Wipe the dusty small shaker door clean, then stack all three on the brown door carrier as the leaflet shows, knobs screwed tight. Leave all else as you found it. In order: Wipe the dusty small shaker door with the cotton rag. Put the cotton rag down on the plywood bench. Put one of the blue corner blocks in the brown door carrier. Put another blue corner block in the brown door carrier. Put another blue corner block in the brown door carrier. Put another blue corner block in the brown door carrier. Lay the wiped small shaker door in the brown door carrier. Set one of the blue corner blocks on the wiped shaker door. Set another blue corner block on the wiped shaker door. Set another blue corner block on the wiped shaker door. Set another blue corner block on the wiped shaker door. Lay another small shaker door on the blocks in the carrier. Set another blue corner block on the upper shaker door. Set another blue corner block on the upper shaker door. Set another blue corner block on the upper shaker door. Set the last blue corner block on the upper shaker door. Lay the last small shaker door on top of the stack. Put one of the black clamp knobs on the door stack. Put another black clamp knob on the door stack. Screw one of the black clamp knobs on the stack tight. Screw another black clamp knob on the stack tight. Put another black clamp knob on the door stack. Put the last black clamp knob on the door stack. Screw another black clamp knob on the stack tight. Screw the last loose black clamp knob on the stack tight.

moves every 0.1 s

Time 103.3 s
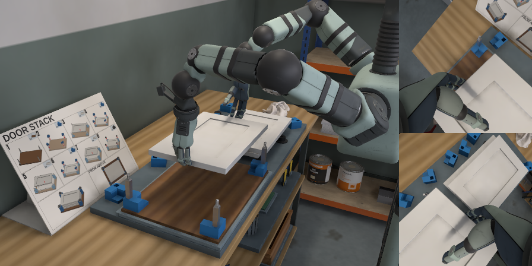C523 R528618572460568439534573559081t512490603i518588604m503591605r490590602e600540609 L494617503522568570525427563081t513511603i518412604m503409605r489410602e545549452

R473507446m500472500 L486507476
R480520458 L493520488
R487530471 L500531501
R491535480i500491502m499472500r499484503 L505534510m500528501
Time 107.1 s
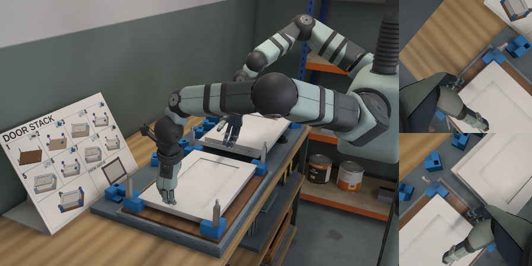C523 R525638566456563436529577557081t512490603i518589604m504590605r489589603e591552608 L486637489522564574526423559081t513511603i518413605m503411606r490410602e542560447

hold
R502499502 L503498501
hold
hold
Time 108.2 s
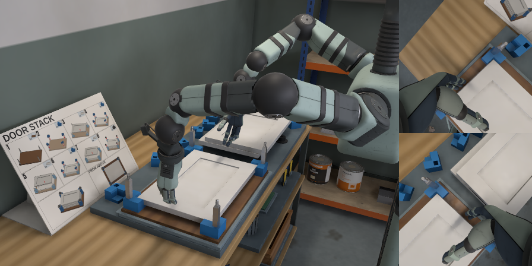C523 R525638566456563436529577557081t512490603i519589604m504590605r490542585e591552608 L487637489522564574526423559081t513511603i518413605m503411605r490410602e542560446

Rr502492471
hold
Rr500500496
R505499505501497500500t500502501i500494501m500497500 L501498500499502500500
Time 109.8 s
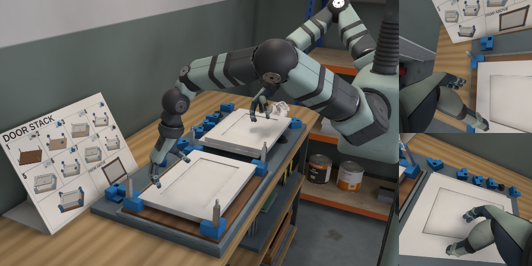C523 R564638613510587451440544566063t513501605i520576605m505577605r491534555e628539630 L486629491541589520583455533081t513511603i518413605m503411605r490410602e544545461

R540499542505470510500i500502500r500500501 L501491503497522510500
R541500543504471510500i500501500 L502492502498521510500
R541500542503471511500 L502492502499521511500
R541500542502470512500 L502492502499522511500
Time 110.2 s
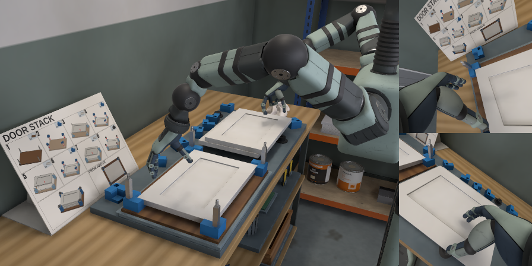C523 R581638633514591461411529535066t513500605i520578605m505579605r491534556e655547640 L486626492530595504595470505081t513511603i518413605m503411605r490410602e548542456

R540500541500470511500e537519503 L502492501500521511500
R541500543499470511500e513502498 L501492501501521510500
R541500544497471511500e492493498 L500493500502521510500
R541504543496471510500e484505507 L500493500503521510500
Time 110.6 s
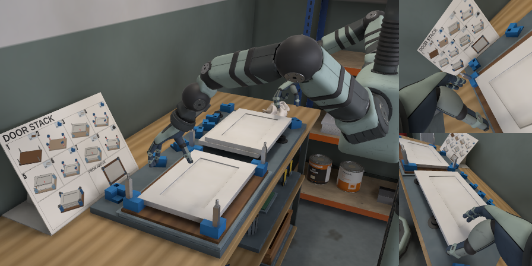C523 R595638650513592464401513498066t513500605i520578605m505579605r491534556e664550640 L486623492517599497596483478081t513511603i518413605m503411605r490410602e552542448

R539516540495472508500 L501493500504521510500
R532526533495478506500 L502493501504518508500
R519531519497488504500 L502495500503514506500
R507526506499495501500 L501496499502509504500
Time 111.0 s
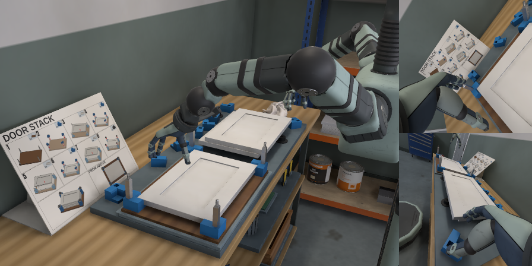C523 R609648667515591462407500462066t513500605i520578605m505579605r491534556e657563647 L485620493502600499586498450081t513511603i518413605m503411605r490410602e556546439

R502515500 L501498498501504502500
hold
hold
hold
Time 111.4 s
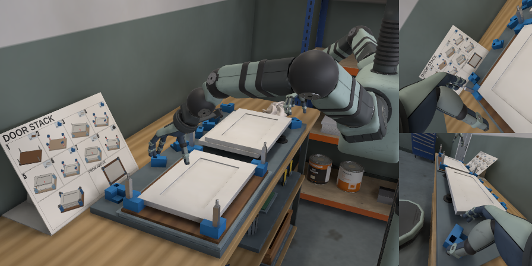C523 R609652667516591462408500461066t513500605i520578605m505579605r491534556e656566648 L485620493500600500584500446081t513511603i518413605m503411605r490410602e557546437

hold
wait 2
R499499498 L500500498
L500501498
R500499498
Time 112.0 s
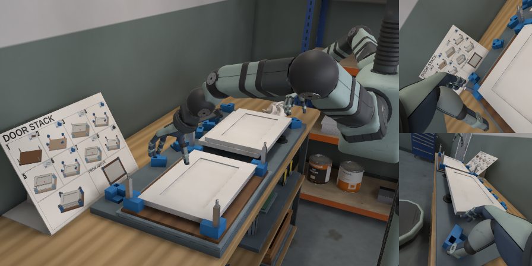C523 R609652667516591462408500461066t513500605i520578605m505579605r491534556e656566648 L485620492500600500584500447081t513511603i518413605m503411605r490410602e557546437

L500500499
hold
hold
R500506497
R500514495
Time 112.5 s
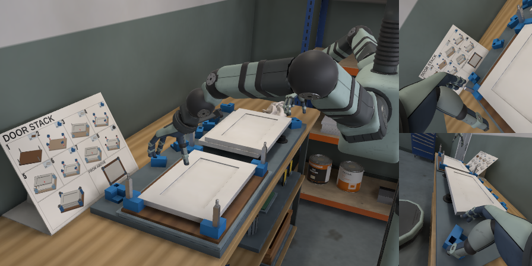C523 R609652666516591462408500461066t513500605i520578605m505579605r491534556e655566648 L485620492500600500585500447081t513511603i518413605m503411605r490410602e557546438

R501519496
R500520497501500501500
R501518498
R501514499
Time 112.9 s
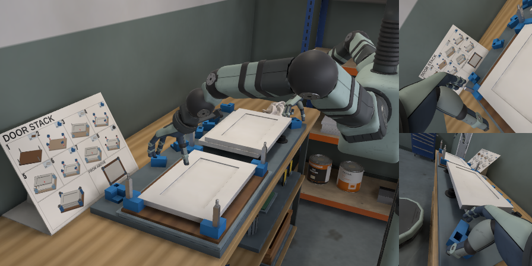C523 R609660665516591462408500461066t513500605i520578605m505579605r491534556e654571649 L485620492500600500585500447081t513511603i518413605m503411605r490410602e557546438

R501508499
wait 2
Ri500499500m500499500
Rt500504500i500496500m500496500
R500500499t500505500i500495500m500495500
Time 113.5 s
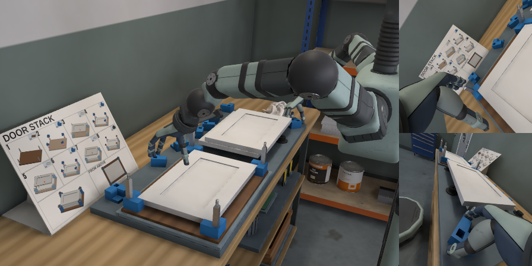C523 R609664665516591463408500461064t513501605i520577605m505577605r491534556e654573650 L485620492500600500585500447081t513511603i518413605m503411605r490410602e557546438

Rt500505500i500495500m500495500
Rt500505500i500495500m500495500
Rt500505500i500495500m500495500
Rt500504500i500495500m500495500
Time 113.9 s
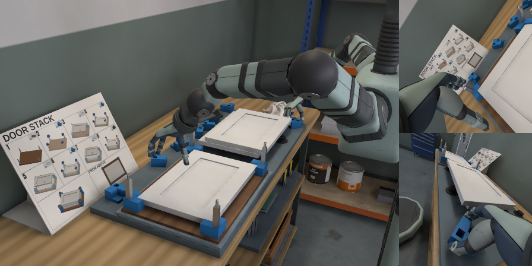C523 R609664665516591463408500461051t513507605i520571605m505571605r491534556e654573650 L485620492500600500585500447081t513511603i518413605m503411605r490410602e557546438

Rt500504500i500495500m500495500
Rt500502500i500499500m500499500
Rt500512499i499496500m500496499r500500498
Rt501521497i499492499m500492498
Rt502524496i499489499m500490498r500500497
Rm500489498
Rt502524496i499486498m500487497r500500498
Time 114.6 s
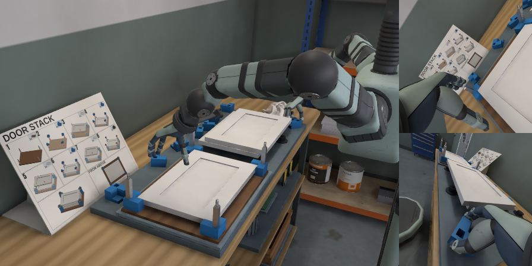C523 R609664665516591463408500461047t513510604i520569605m505569605r491534553e654573650 L485620492500600500585500447081t513511603i518413605m503411605r490410602e557546438

R501498499r500500498
R501491499r500500498
R501481499
R501476499i499487498r500500498
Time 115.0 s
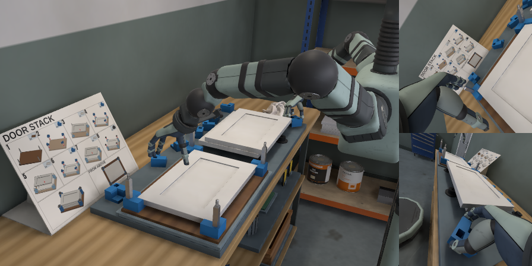C523 R609660665516591463408500461047t513509604i520568605m505568605r492534551e654570649 L485620492500600500585500447081t513511603i518413605m503411605r490410602e557546438

R501477499
R501484499
R500493499r500501498
R500498499
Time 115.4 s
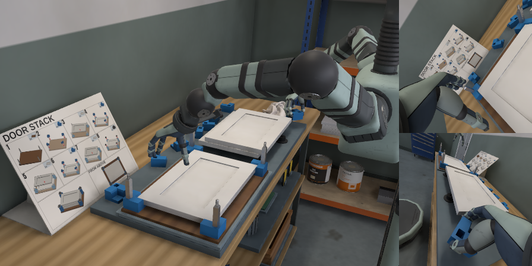C523 R609654665515591463408500461047t513509604i520568605m505568605r491534549e656566648 L485620492500600500585500447081t513511603i518413605m503411605r490410602e557546438

R501499499 L501499499500501500500
hold
Rr500501499
hold
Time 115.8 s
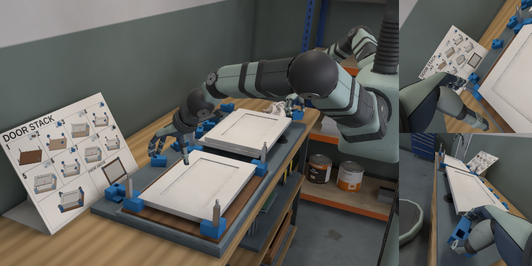C523 R609654665516591463408500461047t513509604i520568605m505568605r491535548e656566648 L485620492500600500584500446081t513511603i518413605m503411605r490410602e557547437

R500488497
R498472494
R491465481500497500500
R483467464500493500500
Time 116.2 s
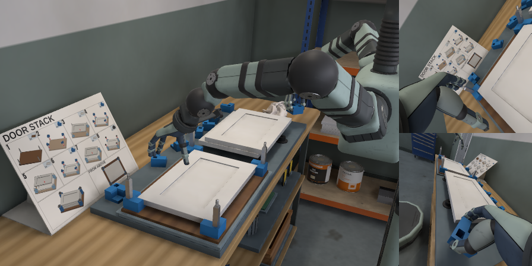C523 R607645662516591463409500460047t513509604i520568605m505568605r491536547e657558645 L485620492500600500584500446081t513511603i518413605m503411605r490410602e557547437

R477475451500491500500e495473488
R474485446500490500500e492479490
R473491445500490500500e487484493
R473493445500490500500e483486494
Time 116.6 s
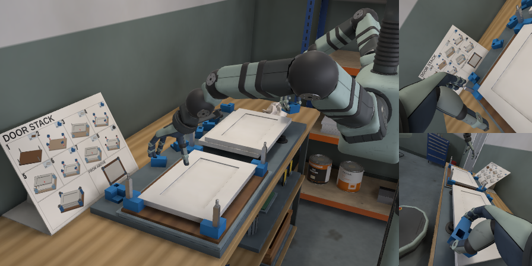C523 R599638642521591465414500448047t513509604i520568605m505568605r491536547e654548641 L485620492500600500584500446081t513511603i518413605m503411605r490410602e557547437

R473494445500490500500e480489495
R473494445500490501500
R473493445500490501500
R473493444500490501500
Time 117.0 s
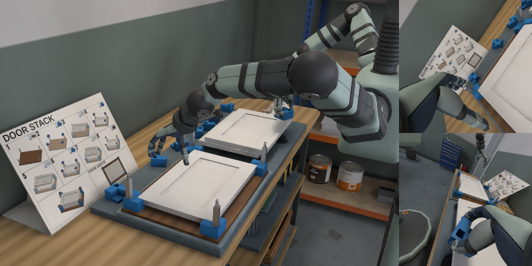C523 R586635615526592470425500434047t513509605i520568605m505568605r491536547e644543638 L485620492500600500584500446081t513511603i518413605m503411605r490410602e557547437

R473493444501490500500
R473493444500490500500
R473493444500490501500
R473493444500490501500
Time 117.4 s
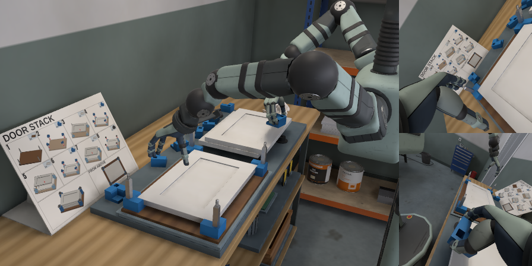C523 R575632591531592475436501424047t513509605i520568605m505568605r491536547e628541632 L485620492500600500584500446081t513511603i518413605m503411605r490410602e557547437

R474493445500490501500
R474494445500490501500
R474494446500490501500
R474494446500490501500
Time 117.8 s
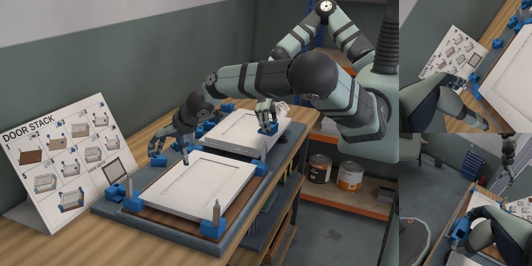C523 R565629567534592481448501414047t513509605i520568605m505568605r491536547e610540621 L485620492500600500584500446081t513511603i518413605m503411605r490410602e557547437

R479496454500492501500
R485498466499494501500
R492499482499497501500
R498500494
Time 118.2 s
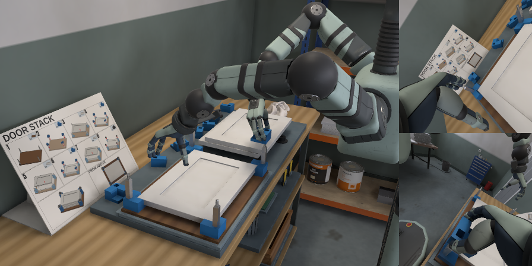C523 R558629552535592484457501410047t513509605i520568605m505568605r491536547e600542612 L485620492500600500584500446081t513511603i518413605m503411605r490410602e557547437

hold
hold
hold
hold
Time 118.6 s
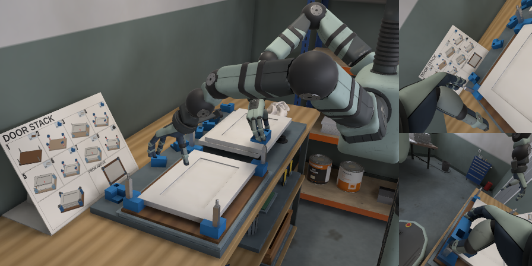C523 R558629552535592484456500410047t513509605i520568605m505568605r491536547e600542612 L485620492500600500584500446081t513511603i518413605m503411605r490410602e557546437

hold
hold
R502500502
hold
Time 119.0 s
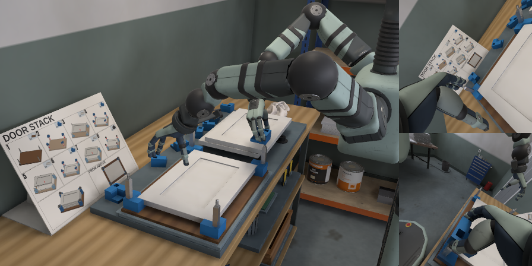C523 R558629552535592484456500410047t513509605i520568605m505568605r491536547e600542612 L485620492500600500584500446081t513511603i518413605m503411605r490410602e557547437

hold
R502499501
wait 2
R503507501500499499500
R503514502
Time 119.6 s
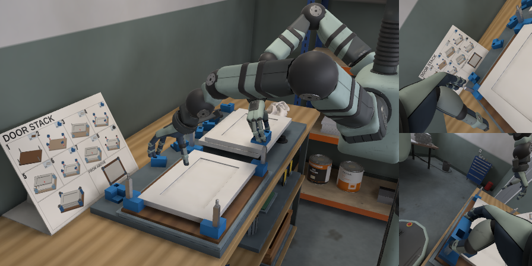C523 R558631552536592484457501410047t513509605i520568605m505568605r491536547e599543612 L485620492500600500584500446081t513511603i518413605m503411605r490410602e557547437

R502517502500500499500
R502516501
R502515500
R502513500e494511502
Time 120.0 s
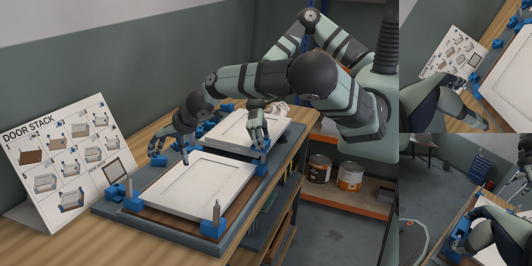C523 R558638553536592484457501410047t512509604i520568605m505568605r491536547e596547612 L485620492500600500584500446081t513511603i518413605m503411605r490410602e557547437

R502508500
hold
hold
hold
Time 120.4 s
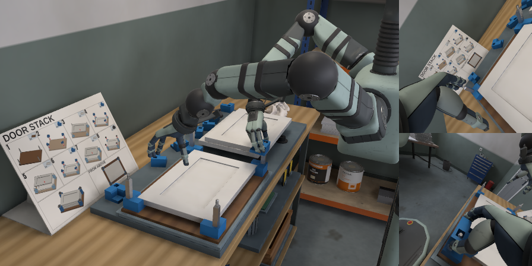C523 R558639553536592484457501410047t512509604i520568605m505568605r491536547e595548612 L485620492500600500584500446081t513511603i518413605m503411605r490410602e557547437

R502514500
R502528500
R502529500t504525496i499488499m499488498
R502524500t504519497i500491499m499491498
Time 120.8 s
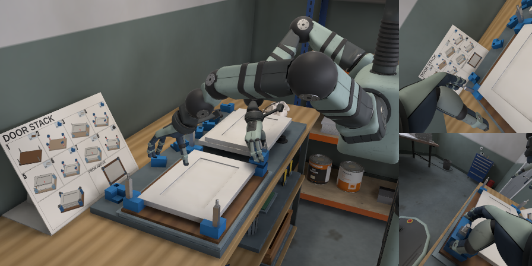C523 R558649553537592484457501410047t512509605i520568605m505568605r491536547e592554612 L485620492500600500584500446081t513511603i518413605m503411605r490410602e557547437

R502514501t501506500i500497500m500497500
R502504500t499500500i500500499m501500500
Rt499500500i500501500m501501500
Rt499500500m500501500
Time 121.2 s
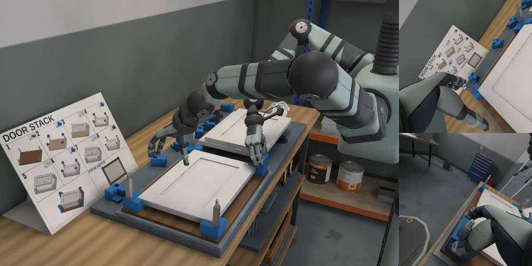C523 R558651552536592484457501410050t511507604i520569605m506570605r491536547e590556612 L485620492500600500584500446081t513511603i518413605m503411605r490410602e557547437

Rt500499500i500501500m500501500
Rt500498500i500503500m500503500
Rt500494500i500507500m500507500r500499502
Rt501495500r500499504
Rm500504500r500500505
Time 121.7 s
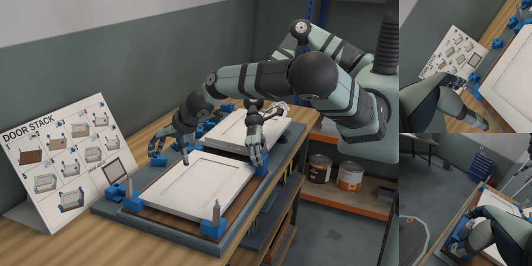C523 R558652552536592484457501410061t511502605i520575605m505576605r492535549e590556612 L485620492500600500584500446081t513511603i518413605m503411605r490410602e557547437

Rt501499500m500501500r500499505
Rr500499504
Rr500499503
Rt500501500
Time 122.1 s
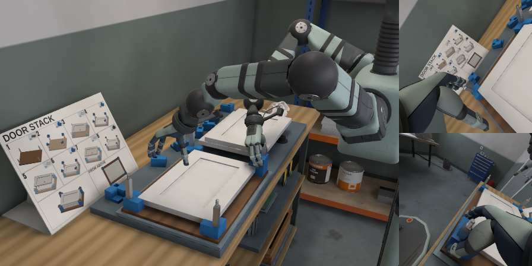C523 R558652552536592484457501410062t512502605i520577605m505577605r492534555e590556612 L485620492500600500584500446081t513511603i518413605m503411605r490410602e557547437

Rr500500501
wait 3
Lr500508501
Li501498499m501499500r500533497
Li502498499m502499500r501553475
Lm502500500r502545458
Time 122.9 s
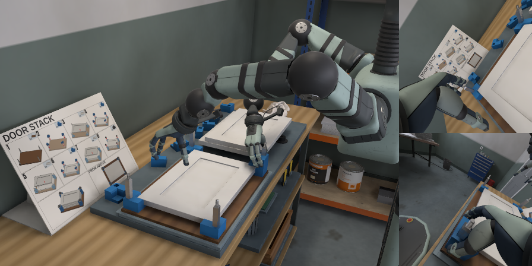C523 R558652552536592484457501410062t512502605i520577605m505577605r492534555e590556612 L485620492500600500584500446081t513511603i518414605m504410605r490444598e557547437

Lr502523461
Lr501505478
hold
Lr500500496
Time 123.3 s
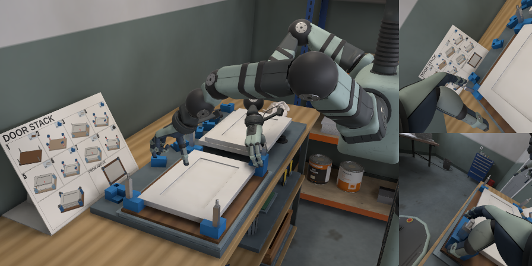C523 R558652552536592484457501410062t512502605i520577605m505577605r492534555e590556612 L485620492500600500584500446081t513511603i519414605m505410605r492467559e557547437

R502491502 L500501506501499500500t500497501i501502500m500503500r500499497
R502475503500501500500 L499505514502497499500t500493501i501503500m500507500
R503463514501505501500 L497508524503495498500t500490501i500502500m500510500
R506460531502511503500 L496511532504493497500t500494501i500499499m500505500
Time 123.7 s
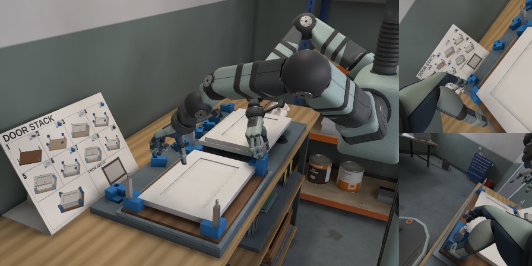C523 R558645554536592483456501410062t512502605i520577605m505577605r492534555e596549614 L484622496501600502586500448076t513506604i520420607m505415605r492466556e554546441

R508467546502517504500 L495513538505492497500t500496500i500497498m500504500
R509477556503521505500 L495514540506491498500i500497498
R509486560504522505500 L494514540506491498500t500497500i500494498
R509489560505523504500e547492523 L494514539506491498500t500487501i500499500m500507500r500500498
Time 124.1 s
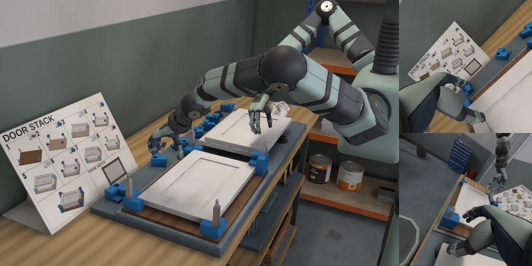C523 R560632578523595479430501428062t512502605i520577605m505577605r492534555e616540625 L480628515505599511592500461066t513500605i519421607m505421605r492466556e545548454

R510490559505523504500 L494514539506492498500t499500500i501495498m500501500r500501500
R510491560506523504500 L494515540507492498500i501498499m500499500
R509491561506523503500 L494515540507491498500t500506499i500498498r500500501
R509491560506524503500 L493515539506491498500i500498499
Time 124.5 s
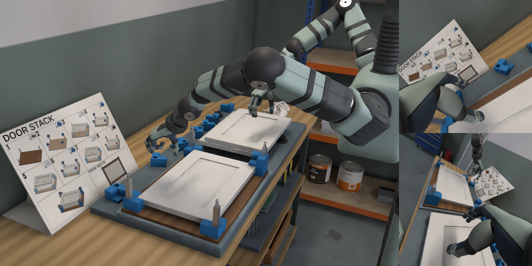C523 R562628603510598481410501457062t512502605i520577605m505577605r492534555e635538632 L476635532506597521596500473065t512499605i520421607m505422605r492467556e538552469

R509491560506524502500 L493514539506491499500i500497498
R509491559507523501500 L494514539507491499500i500496498e490522533
R508490559507523501500 L494515539507492499500t500493501i500495499m500503500r500500499
R508490559507523501500 L493516538506492500500t501484500i500499500m500508499r500500498
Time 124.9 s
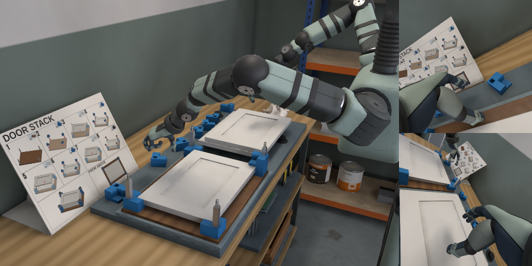C523 R565625630502599487400501490062t512502605i520577605m505577605r492534555e647537633 L472642550505595531599500486065t513499605i519420607m505422605r492466555e533560483

R508490559507523500500 L494515537506492500500t500501500i501495498m500499500r500500501
R508491558507523499500 L495516535506492500500i500499498m500497500r500500501
R507491550506520499500 L496515527505493500500
R505493537505515499500 L498513517504496500500i500500499
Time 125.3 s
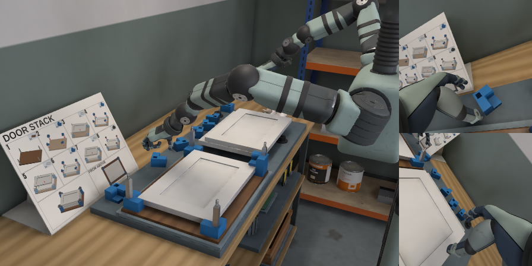C523 R566622655499600497403500523062t512502605i520577605m505577605r492534555e649536632 L469649565501592539600500497065t513498605i520419606m505422605r492466556e532570497

R504495522504510499500 L499509507t500502500i500502500
R502497509502505500500 L500504502501499500500i500503500
hold
L501499499
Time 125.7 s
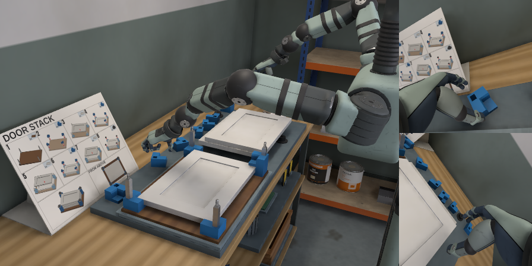C523 R567621662500600500405500532062t512502605i520577605m505577605r492534555e648536632 L469651567501591541600500499066t513500605i519421605m505422605r492466556e532573499

R500499499
hold
hold
hold
hold
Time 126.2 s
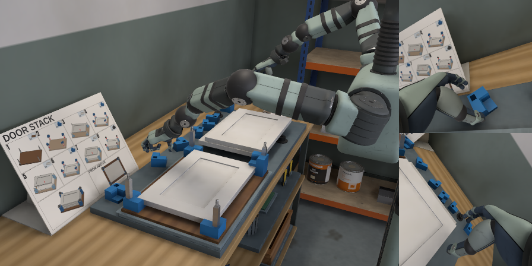C523 R567621662500600500405500532062t512502605i520577605m505577605r492534555e648536632 L469651567501591541600500499066t513500605i519421605m505422605r492466556e532573499

hold
R500498497
R500498496
hold
hold
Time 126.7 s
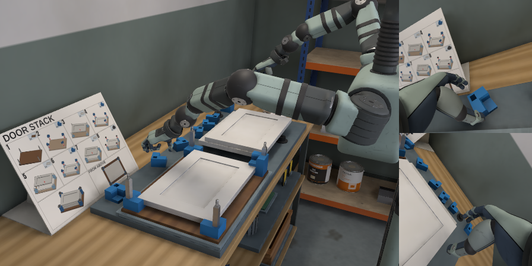C523 R567620661500600500405500532062t512502605i520577605m505577605r492534555e648535631 L469651567501591541600500499066t513500605i519421605m505422605r492466556e532573499

hold
L500512499
L499524499
L499527499
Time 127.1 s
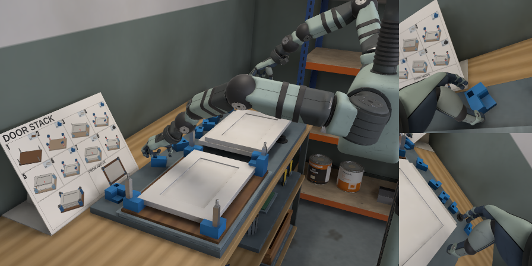C523 R567620661500600500405500532062t512502605i520577605m505577605r492534555e648535631 L468658568501591541600500499066t513500605i519421605m505422605r492466556e532576501

L499521499
L501512498
hold
hold
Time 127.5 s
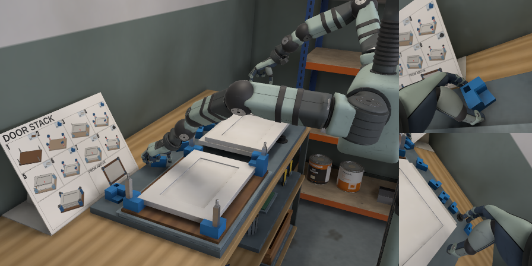C523 R567620661500600500405500532062t512502605i520577605m505577605r492534555e648535631 L468662567501591541600500499066t513500605i519421605m505422605r492466556e532581502

Li500502500m500502500
Lt500496500i500505500m500505500
Li500505500
Li500505500m500505500
